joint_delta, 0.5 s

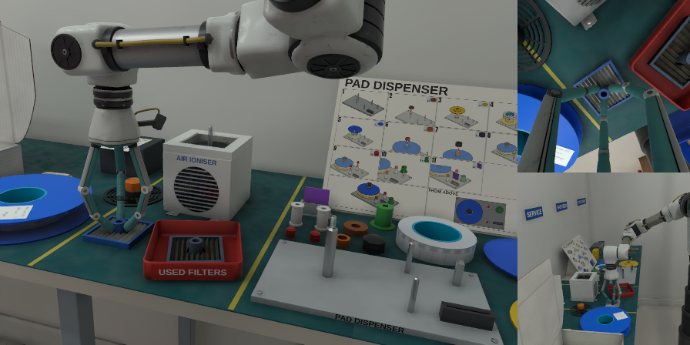R joints 64 25 -95 110 61 -84 -118, 457 12 24, 0 0 -100, -90 -43 0, 18, tips 0 -15 200, 13 8 200, -14 8 200. Torso joints 426. Base. Camera -165 -382 362, 92 22 -32, 25 -97 6

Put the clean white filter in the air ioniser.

R533510527530542467505483t500512495i485491494m515491494 B500500500
